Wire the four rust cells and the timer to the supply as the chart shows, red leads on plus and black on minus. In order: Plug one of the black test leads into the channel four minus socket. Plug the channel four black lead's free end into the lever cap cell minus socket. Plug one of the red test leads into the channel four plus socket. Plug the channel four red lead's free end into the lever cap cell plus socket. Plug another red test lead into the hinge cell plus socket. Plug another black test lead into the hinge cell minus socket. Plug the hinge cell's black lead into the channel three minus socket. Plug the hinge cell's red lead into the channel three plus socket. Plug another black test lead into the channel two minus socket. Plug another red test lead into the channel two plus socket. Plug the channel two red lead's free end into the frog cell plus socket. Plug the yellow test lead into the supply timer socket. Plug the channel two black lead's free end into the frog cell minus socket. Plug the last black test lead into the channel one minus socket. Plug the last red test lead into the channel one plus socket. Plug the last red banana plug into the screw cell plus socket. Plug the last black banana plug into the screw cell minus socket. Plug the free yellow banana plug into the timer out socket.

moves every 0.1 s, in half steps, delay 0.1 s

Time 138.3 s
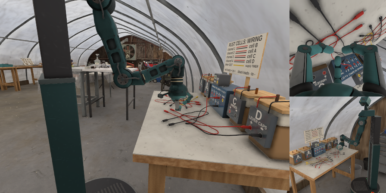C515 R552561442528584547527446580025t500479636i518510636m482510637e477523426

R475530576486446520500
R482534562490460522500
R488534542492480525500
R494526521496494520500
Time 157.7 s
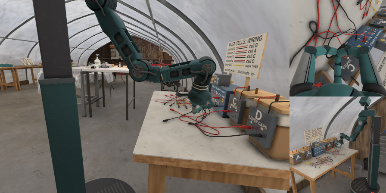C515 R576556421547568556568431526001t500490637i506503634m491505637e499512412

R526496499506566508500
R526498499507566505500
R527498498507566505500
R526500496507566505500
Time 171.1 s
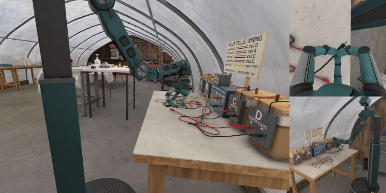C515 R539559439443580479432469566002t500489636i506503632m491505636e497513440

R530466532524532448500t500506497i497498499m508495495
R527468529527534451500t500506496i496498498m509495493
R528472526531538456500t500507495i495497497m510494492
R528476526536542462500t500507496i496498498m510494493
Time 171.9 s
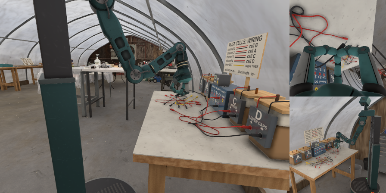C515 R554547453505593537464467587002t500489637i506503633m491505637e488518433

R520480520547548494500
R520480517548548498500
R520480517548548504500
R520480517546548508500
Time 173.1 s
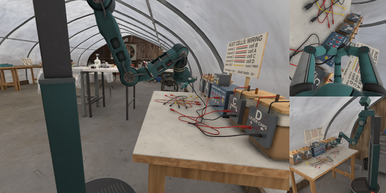C515 R570531466561545566553416509002t500489637i506503634m491505637e485520427

R532470522527548538500t500509493i493496495m512493490
R536468527520550538500
R539466530511554538500
R542462530503556534500t500509494
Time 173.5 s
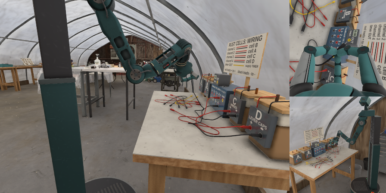C515 R577525471569551551570436469001t500490637i505503633m491505637e492517430

R543460532496558529500t500508495i495497497m511494492
R543462535491562526500t500507496i497498498m509495493
R543460535487564522500t500507495i496498497m510494492
R543458535487562516500
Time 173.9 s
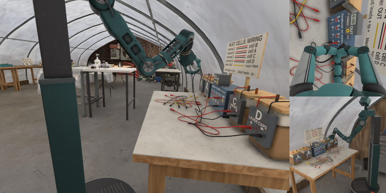C515 R586517477571568518563451440001t500490637i505503634m491505638e505507441

R541458533492558509500t500508494i495497496m511494491
R539462527496552501500t500509494i494496496m512493491
R535470520499540498500t500509493i493496495m513493490
R529478515500528497500
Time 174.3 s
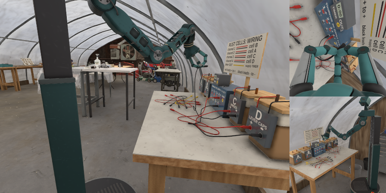C515 R596508484565574482535450421001t500490637i505503634m491505638e515493455

R516488507500514497500
Rt500508494i495497496m511493491
Rt500507495i496498497m510494492
hold
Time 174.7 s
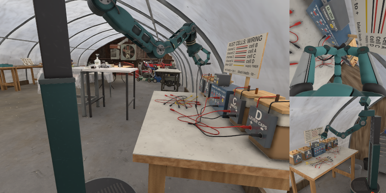C515 R599505485563573474524450417001t500490637i505503634m491505638e517487459

hold
R500502500
R500510500e501508502
R500520500e501518502
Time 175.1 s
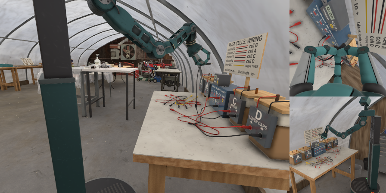C515 R599505485563573474524450417001t500490637i505503634m491505638e517488459

R500530500e501530502
R500540500e500538500
R500548500e499542498
R500546500e499540498
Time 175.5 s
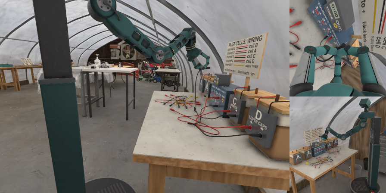C515 R599513485563573474524450417001t500490637i505503634m491505638e517494459

R500538500e500536500
R500532500e501534502
R500534500e501536502
R497538500e501538502
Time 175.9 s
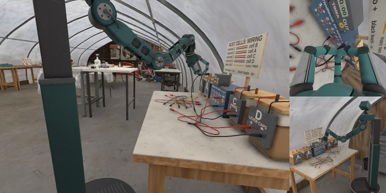C515 R599522485563573474524450417001t500490637i505503634m491505638e517503459

R500538500e500538500
R500536500e501536502
R500538500e501536502
R500538500e501536502
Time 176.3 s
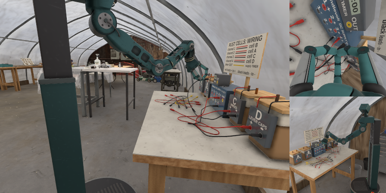C515 R599531485563573474524450417001t500490637i505503634m491505638e517511459

R500536500e501536502
R500536500e501536502
R500534500e501536502
R499538498e501538502
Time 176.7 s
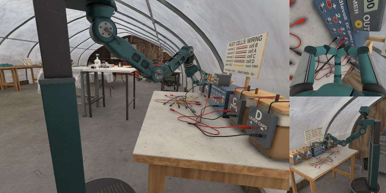C515 R599539485563573474524450417001t500490637i505503634m491505638e517520459

R499538498e501538502
R500536500e501536502
R500536500e501536502
R500538500e501536502
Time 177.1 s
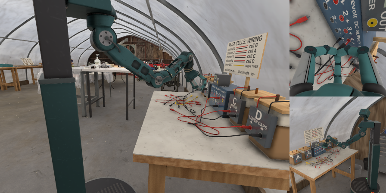C515 R599547485563573474524450417001t500490637i505503634m491505638e517528459

R500534500e501534502
R500524500e505530503
R500512500e505518503
hold
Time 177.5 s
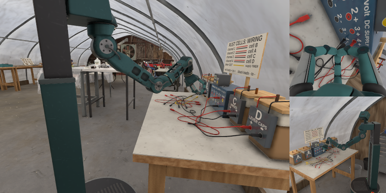C515 R599554485563573474524450417001t500490637i505503634m491505638e517536459

hold
hold
hold
hold
R503518500
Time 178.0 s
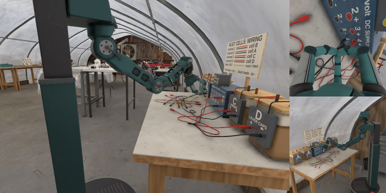C515 R599554485563573474524450417001t500490637i505503634m491505638e517536459

R507538499
R516556497498500501500
R523564496
R527556495
